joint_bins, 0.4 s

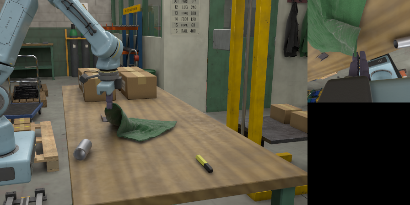R joints -30 21 -48 124 15 53 -30, 445 -51 118, 3 7 -100, -37 -93 -8, 3. Torso joints 496. Base. Camera 285 -1154 369, 27 94 -21, 96 -27 0

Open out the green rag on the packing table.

152 131 130 120 122 138 80 1 128 128 128 128
